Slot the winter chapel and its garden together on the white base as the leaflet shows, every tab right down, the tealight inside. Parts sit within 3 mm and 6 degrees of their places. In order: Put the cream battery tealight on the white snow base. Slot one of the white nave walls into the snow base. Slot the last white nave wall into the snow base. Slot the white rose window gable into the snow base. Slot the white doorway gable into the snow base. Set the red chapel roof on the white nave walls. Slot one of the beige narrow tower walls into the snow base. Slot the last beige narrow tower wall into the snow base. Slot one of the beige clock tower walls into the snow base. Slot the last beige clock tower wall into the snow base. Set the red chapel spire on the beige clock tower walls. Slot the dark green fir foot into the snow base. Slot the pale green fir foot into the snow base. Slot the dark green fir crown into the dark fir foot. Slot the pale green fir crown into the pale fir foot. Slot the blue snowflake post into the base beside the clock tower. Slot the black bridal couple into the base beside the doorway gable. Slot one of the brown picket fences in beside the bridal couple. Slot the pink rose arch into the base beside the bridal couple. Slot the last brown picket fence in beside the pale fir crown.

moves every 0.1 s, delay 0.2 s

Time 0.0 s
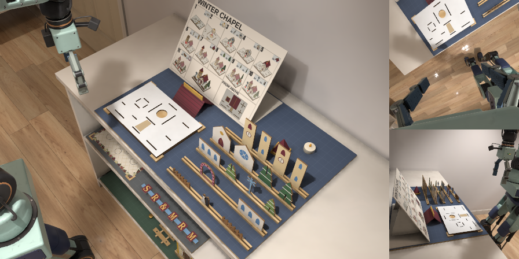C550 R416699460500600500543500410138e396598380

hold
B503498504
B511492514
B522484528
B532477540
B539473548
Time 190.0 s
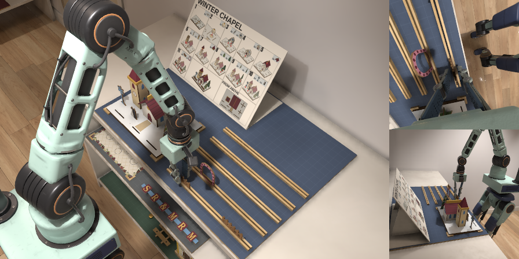C550 R489760418500600499425500433022e456611401

hold
hold
hold
R500499500
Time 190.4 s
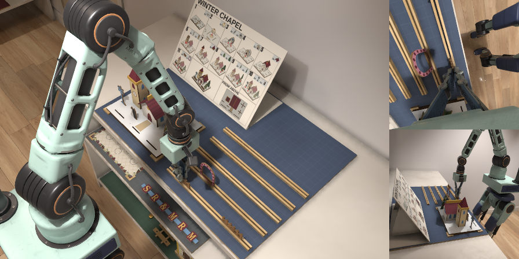C550 R489760418500600499425500433004e456611401

R501492499
R501484499
R498480502
R495480506
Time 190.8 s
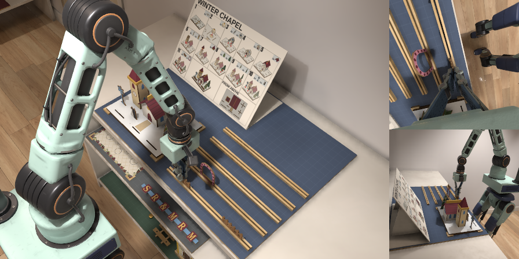C550 R490758418500600499425500433003e454609399

R488483513
R481486520
R473488528
R468491534
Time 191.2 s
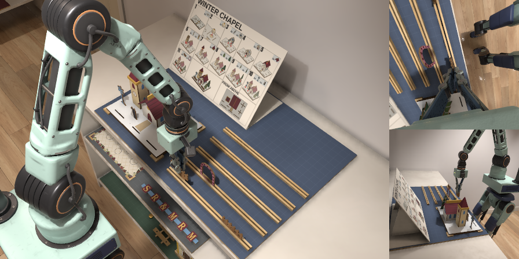C550 R486750422500600500425500434003e446606396

R465494537
R463497539
R463499540
R463500540
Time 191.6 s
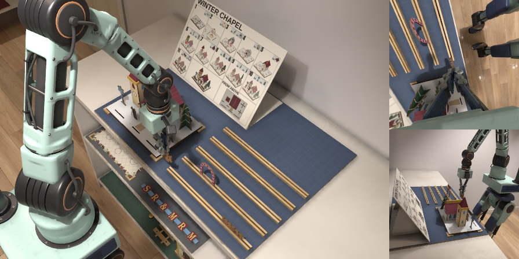C550 R472746437500600499425500433003e436605400

R463501540501501501500
R464503540
R464505541
R465506542
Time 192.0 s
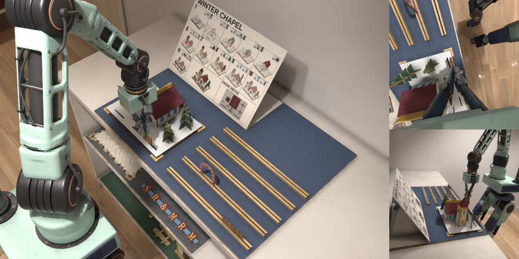C550 R456746454500600499425499434003e429609408

R467506541
R469507539
R475509536501499500500
R481510532
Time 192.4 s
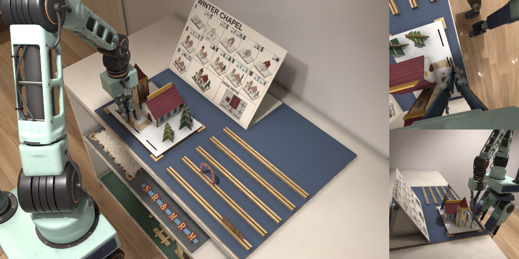C550 R441749472500600499425499434003e422616418

R489508523
R496506516
R499505508
R500504503
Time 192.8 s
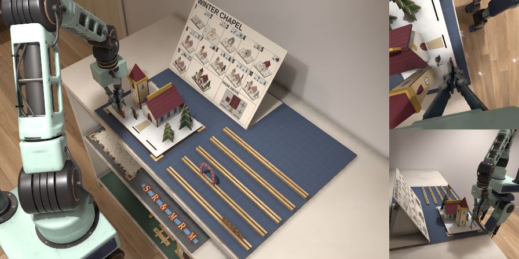C550 R434752485500600499425500433003e419622425

hold
hold
hold
hold
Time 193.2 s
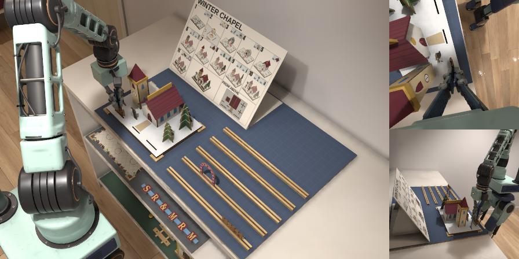C550 R433754486500600500425500433003e419623425

R500502500
R500504500
R500505500
R501505500
R500505500
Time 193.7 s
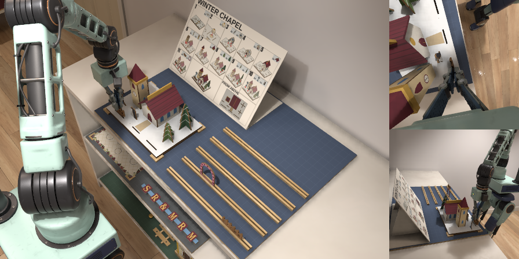C550 R434755486500600500425500433003e419624426

R500505500
R500505500
R500506500
R500506500
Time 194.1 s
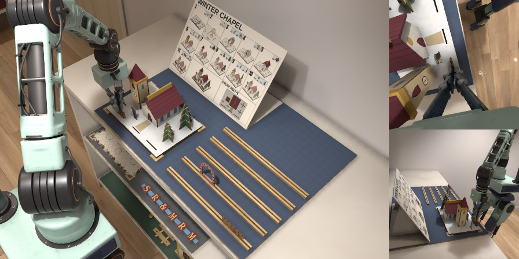C550 R434757486500600500425500433003e419625427

R500506500
R500505500
R500500500
hold
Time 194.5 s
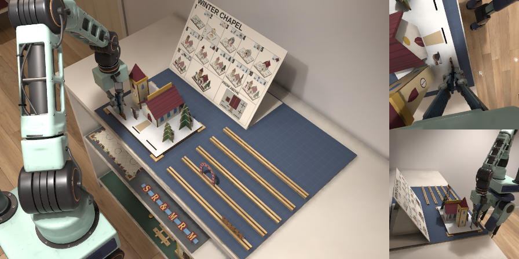C550 R434759486500600500425500433003e419626428

hold
hold
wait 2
R500500500500500500510
R500500500500500500509
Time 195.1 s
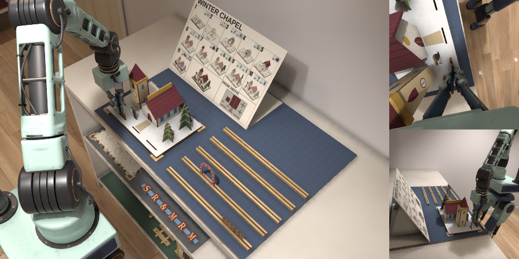C550 R434759486500600500425500433003e419626428

hold
hold
R500499500
R500493500
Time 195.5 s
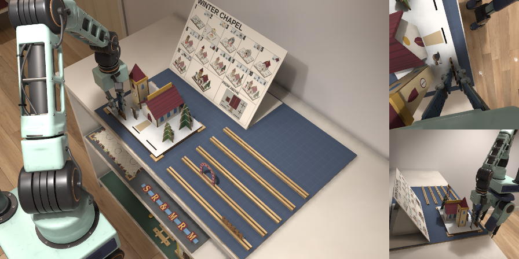C550 R434759486500600500425500433015e419626428

R500485500
R499479498
R498478495500500500507
R499479491
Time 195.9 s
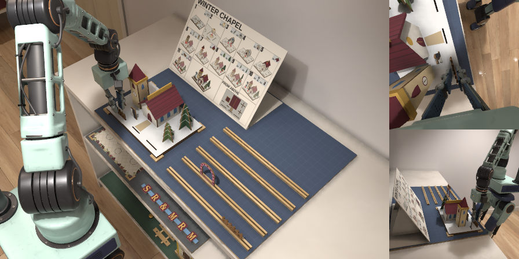C550 R434755486500600500425500433015e419622425

R500480488
R504482485500500501500
R508484483
R513486482500500500500
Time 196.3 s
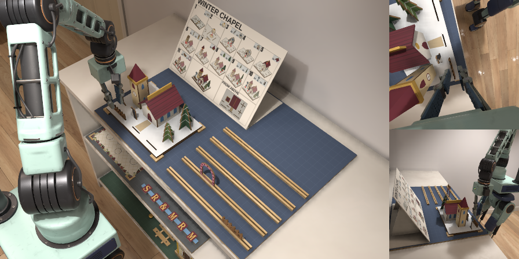C550 R433745482500600500425500433022e419616418

R516487481
R519489479500500500500
R522491478
R525492477
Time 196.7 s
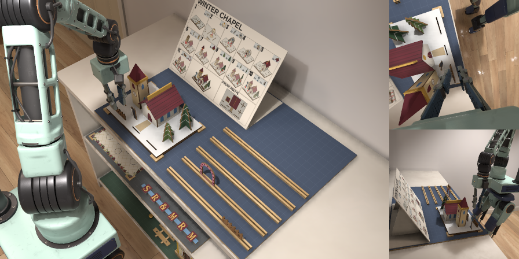C550 R439739473500600501425500433022e422610410

R527494476
R529495476
R531496475
R532497475
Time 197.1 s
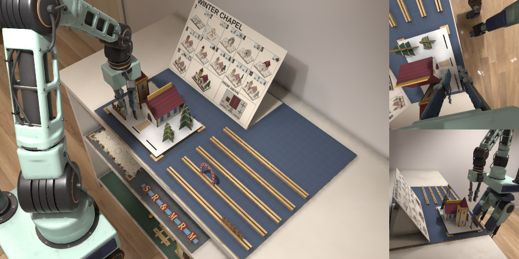C550 R450736463499600501425500433022e427606403

R533498474
R533499475
R535499475
R535500475
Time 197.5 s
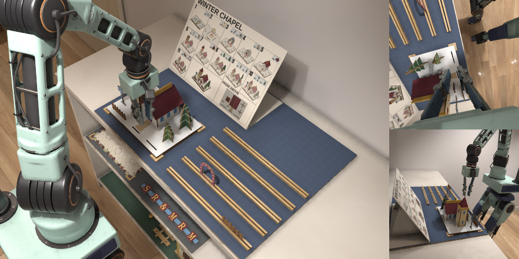C550 R465735452499600501425500433022e432604398

R534502474
R534502475
R533503476
R532503478
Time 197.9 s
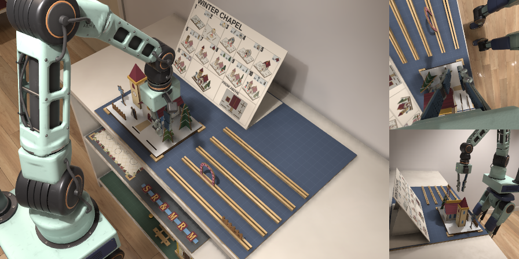C550 R480735441499600501425500433022e438604395

R531504478
R529504479499500499500
R527505481
R525506482
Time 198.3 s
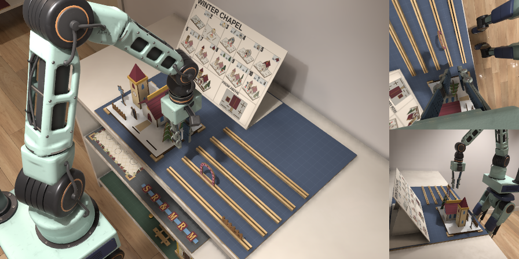C550 R494737431499600501425500433022e444605395

R522506484
R519506485
R516507487
R513507490
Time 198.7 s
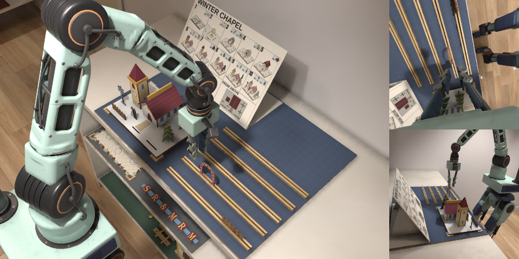C550 R504739423499600500425500433022e451607396

R509506492
R505503495
hold
hold
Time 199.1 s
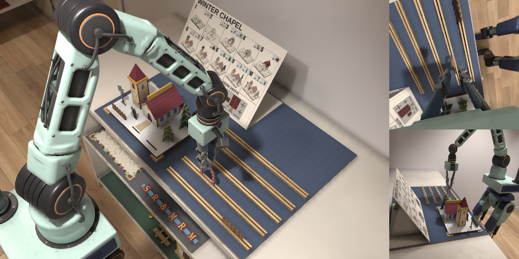C550 R509742419500600500425500433022e454608396

R500505501
R500511501
R500513501499500500500
R500513500
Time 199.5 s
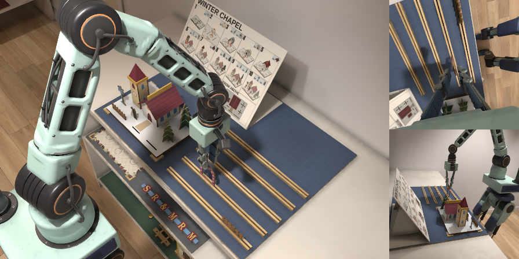C550 R509744419500600500425500433022e455609397

R500510500
R500506500
R500502500
hold
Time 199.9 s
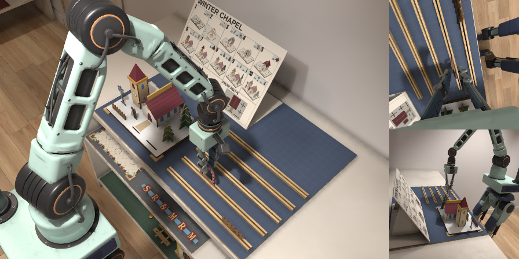C550 R509749419500600499425499433022e457611400

hold
R500500500500500500478
hold
hold
hold
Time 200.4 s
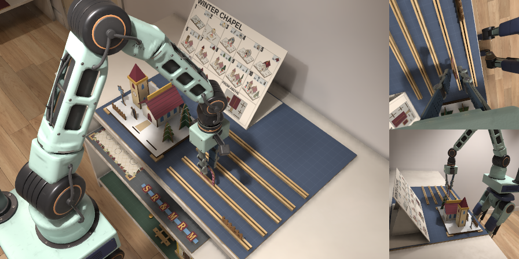C550 R509749419500600499425500433020e457611400

hold
hold
R501498500
R501490500
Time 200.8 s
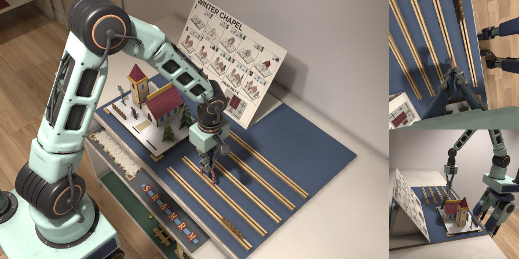C550 R509749419500600499425500433003e457611400

R501481500
R497477502
R491478506
R482482513
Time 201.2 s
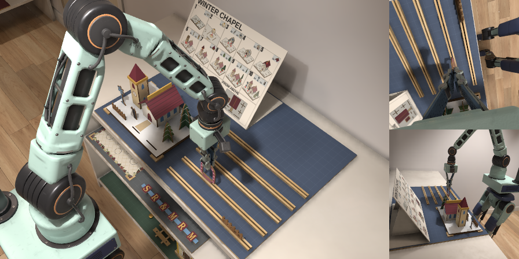C550 R510743419500600500425500433003e454608396

R475485518
R468489524
R464492528
R460495531
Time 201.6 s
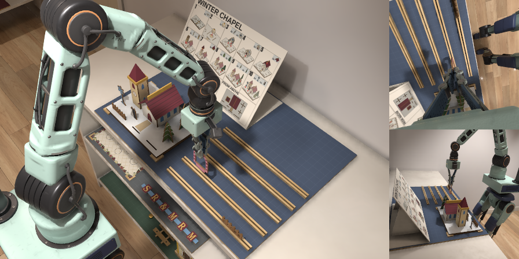C550 R501736425500600499425500433003e445605394

R458498533
R456501534
R457503534
R459505534
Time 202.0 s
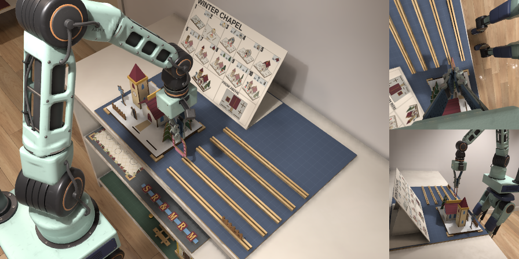C550 R483734439500600499425500433003e437604396

R459507535
R461508534
R463509532501500500500
R469509527
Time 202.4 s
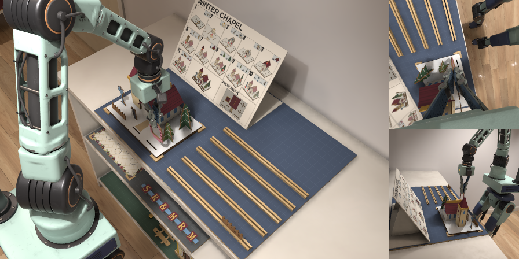C550 R465736454500600499425499433003e431606403

R473509524
R481508517
R488507511
R495505506
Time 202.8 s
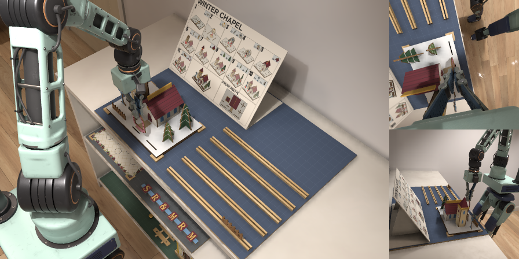C550 R452740466501600499425500433003e426610409

R499503502
hold
R500501499
hold
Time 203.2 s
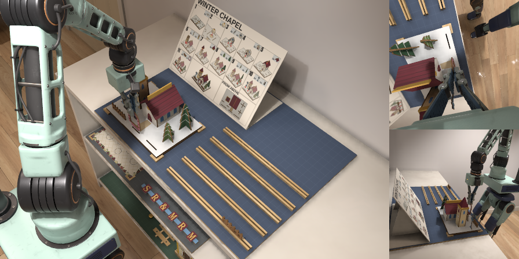C550 R450742468500600500425500433003e426611411

hold
hold
R500502500
R500504500
R500505500
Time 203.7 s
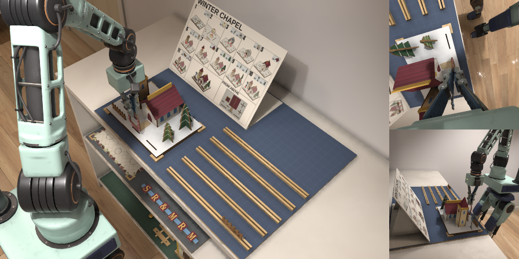C550 R450742468500600500425500433003e426611411

R500505500
R500505500
R500505500
R500505500
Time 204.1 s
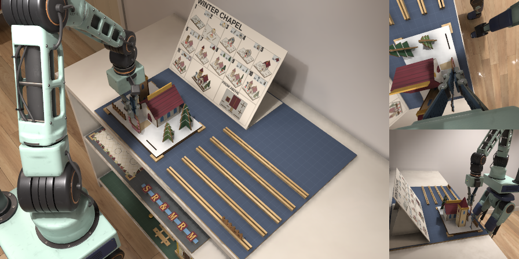C550 R450745468500600500426500433003e426612412

R500506500
R500506500500500501500
R500505500
R500505500
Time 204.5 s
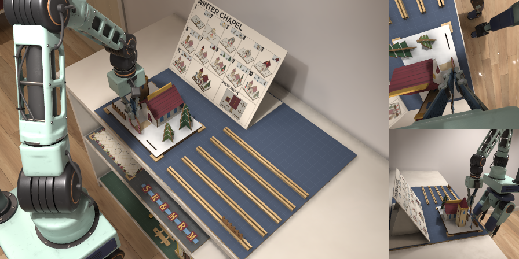C550 R450747468500600500425500433003e427613414

R500500500
hold
hold
hold
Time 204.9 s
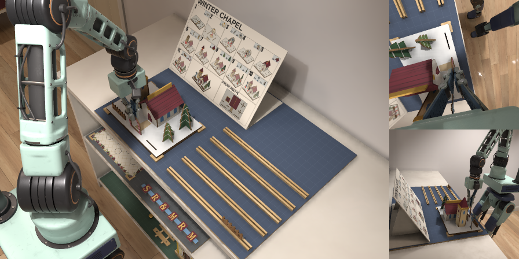C550 R450748468500600500425500433003e427613414

hold
hold
R499500500500500500510
R499500500500500500509
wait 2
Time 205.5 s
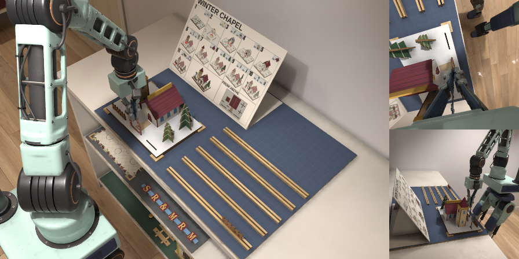C550 R450748468500600500425500433008e427613414

R500499500
R500491500
R499482501500500500507
R503478497
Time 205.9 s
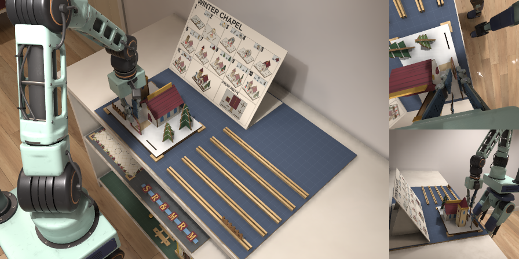C550 R450747468500600500425499433015e427612413

R509480489
R517484479
R523487471
R529491465
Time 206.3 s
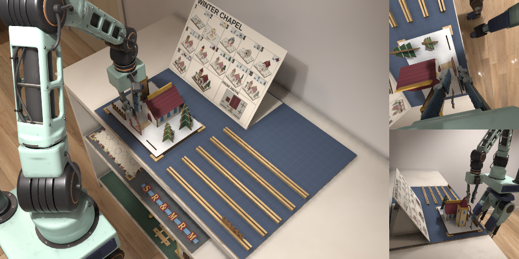C550 R452738465500600500425500433022e427607405

R533495460
R535499458
R535502458
R535504458
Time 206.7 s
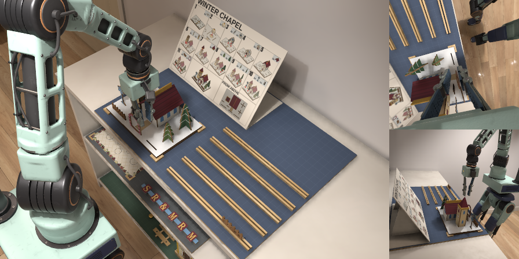C550 R465735449499600500425500433022e432603396

R535506459
R535507459
R535508459
R534509459
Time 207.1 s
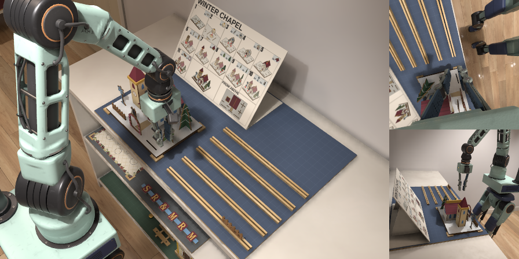C550 R480737430499600500425499433022e439602391

R534510459
R535510459
R535511459
R534512459
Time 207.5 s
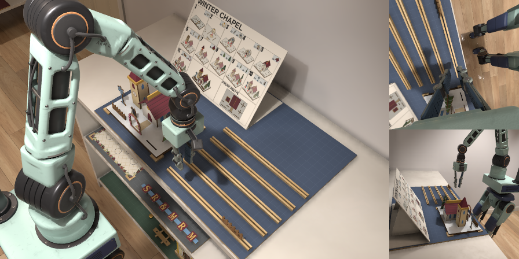C550 R496741412499600500425499433022e448603389

R534512460
R534512460
R534513460
R531513464
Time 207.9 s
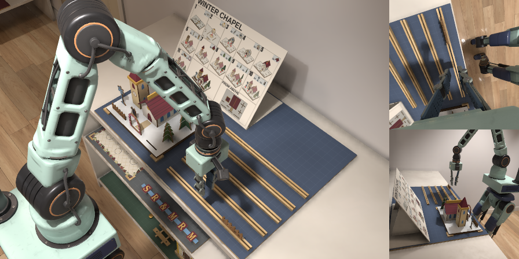C550 R511746394499600500425499433022e460608387

R526513469
R519510478
R512507486
R506503493
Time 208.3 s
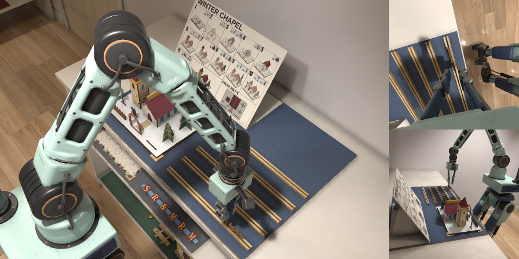C550 R523752379499600500425499433022e472613384

hold
R501500500500500499500
hold
hold
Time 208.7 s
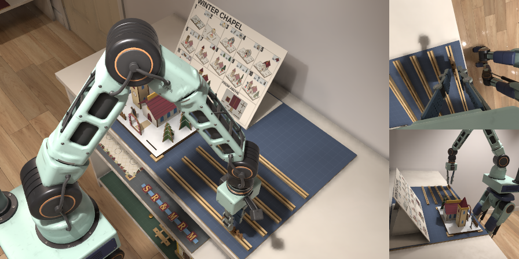C550 R526753376500600500425500433022e474614383

R499504501
R500509501
R500513500
R501514500
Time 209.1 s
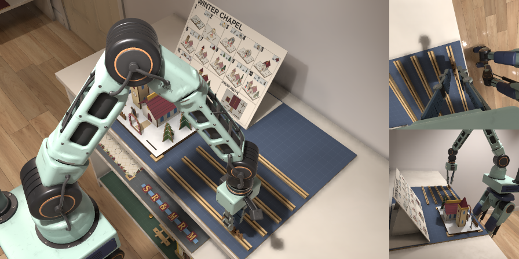C550 R526755377500600500425500433022e475615383

R500511500
R500507500
hold
hold
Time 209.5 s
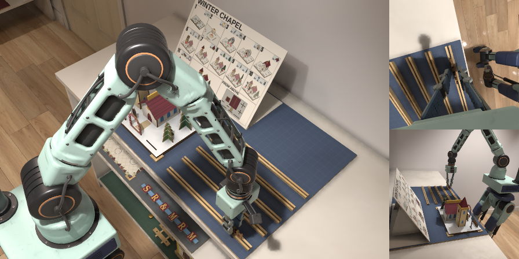C550 R526760377500600500425500433022e478617384

R500500501500500500478
hold
hold
hold
